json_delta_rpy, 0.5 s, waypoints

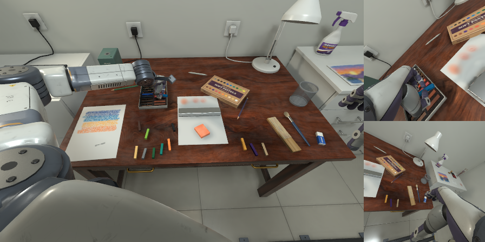R 449 -168 1080, 0 0 -100, 100 0 0, 96, tips 15 -12 123, 21 106 124, 4 106 125, -13 107 122, -28 104 102. L 583 399 804, 2 -1 -100, -96 -27 -2, 0, tips 17 -35 106, 19 -55 108, 7 -44 67, -10 -41 59, -22 -41 53. Base. Camera 117 36 1325, 55 30 -78, 47 -88 0

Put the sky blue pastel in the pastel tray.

{"right": {"position": {"x": 0.2, "y": 0.6, "z": 0.2}}, "left": {"position": {"x": 19.1, "y": 108.0, "z": -22.0}, "rotation": {"roll": 0.4, "pitch": 1.0, "yaw": 19.1}, "thumb": {"thumb_x": 0.7, "thumb_y": -3.1, "thumb_z": -1.9}, "index": {"index_x": 0.9, "index_y": 3.1, "index_z": -1.9}, "middle": {"middle_x": -0.1, "middle_y": 0.0, "middle_z": -0.1}, "ring": {"ring_x": -0.1, "ring_y": -0.1, "ring_z": -0.1}, "little": {"little_x": 0.6, "little_y": 0.5, "little_z": 0.7}}, "base": {"forward": 0.0, "left": 0.1, "turn_left": 0.0}}
